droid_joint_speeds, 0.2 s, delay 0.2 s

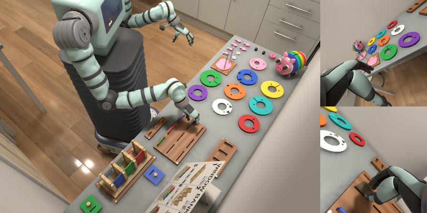R joints 16 13 -17 95 19 -92 73, 489 -221 63, 0 0 -100, 92 -39 0, 15, tips 13 26 104, 18 54 105, 4 53 105. L joints -8 6 -8 135 33 -106 41, 342 216 139, 0 0 -100, -100 0 0, 81, tips 13 10 103, 18 -89 104, 3 -90 105. Torso joints 341. Base. Camera 535 -814 1023, -18 54 -82, 96 28 -3

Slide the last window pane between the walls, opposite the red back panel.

[0.00, 0.00, 0.00, -0.01, 0.00, 0.01, 0.00, 0.82, 0.000, 0.005, 0.000, 0.000, 0.000, 0.000, 0.000, 0.000, 0.000, 0.00, 0.00, 0.00, 0.00, 0.00, 0.00, 0.00, 0.00, 0.000, 0.000, 0.000, 0.000, 0.000, 0.000, 0.000, 0.000, 0.000, 0.000, 0.000, 0.000, 0.00]
